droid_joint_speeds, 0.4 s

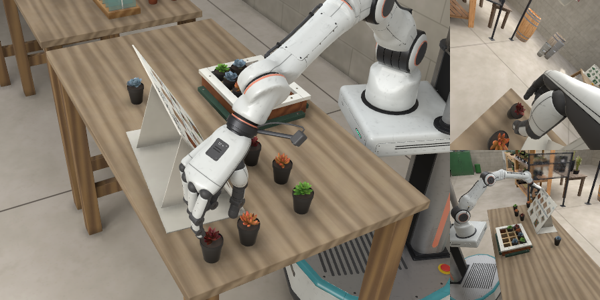R joints -43 44 58 -22 48 1, 658 560 110, 0 -1 -100, 83 56 -1, 42, tips 21 22 177, 21 111 178, 9 61 105, -14 57 94, -30 56 84. Torso joints 457. Base. Camera 761 1387 914, -11 -79 -60, -99 13 1

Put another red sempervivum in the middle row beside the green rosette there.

[0.04, 0.09, -0.14, 0.10, 0.05, -0.18, 0.69, 0.000, 0.000, 0.000, 0.000, 0.000, 0.000, 0.000, 0.000, 0.000, 0.000, 0.000, 0.000, 0.000, 0.000, 0.000, 0.000, 0.000, 0.000, 0.000]
